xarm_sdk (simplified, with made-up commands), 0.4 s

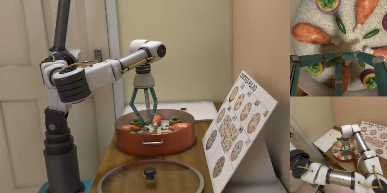R 462 -263 91, 0 0 -100, 96 -27 0, 16, tips 0 -15 199, 12 6 199, -12 7 200. Base. Camera 564 -1601 549, -7 96 -25, 100 6 -7
arm.set_servo_cartesian([461.7, -263.4, 91.4, 180.0, 0.0, 74.5])
arm.set_gripper_position(77)
arm.move_thumb(0.0, -15.4, 199.0)
arm.move_index(12.4, 6.3, 199.3)
arm.move_middle(-11.8, 7.0, 199.9)
base.move(0.0, 0.0, 0.0)

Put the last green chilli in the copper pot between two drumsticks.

arm.set_servo_cartesian([462.3, -263.9, 52.1, 180.1, 0.0, 73.6])
arm.set_gripper_position(64)
arm.move_thumb(0.0, -14.3, 199.4)
arm.move_index(11.4, 5.7, 199.1)
arm.move_middle(-10.3, 5.4, 198.9)
base.move(0.0, -0.1, 0.0)
